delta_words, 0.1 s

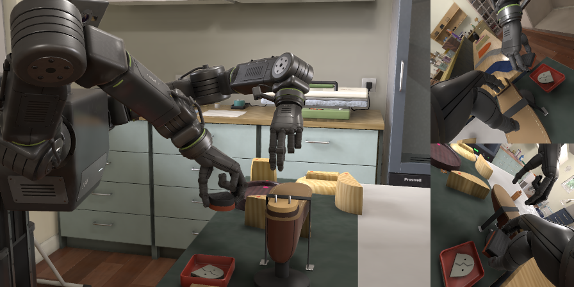R 11 306 979, 1 100 1, 94 -1 35, 44, tips 13 11 105, 20 67 105, 5 67 105, -8 34 48, -18 34 44. L 132 246 1056, 1 100 -1, 25 1 97, 65, tips 12 0 104, 20 -78 105, 5 -78 105, -8 -34 56, -18 -32 50. Base. Camera 1329, 0 19 98, 100 0 0

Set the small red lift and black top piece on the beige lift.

R right 21 up 37 near 3 cw 11 close 15t501524495i499487498m500487497r499501499l500501499 L right 2 up 5 away 37 tipaway 1 open 1t500501500i500500500m500499500r500500500l500500500 B500500500
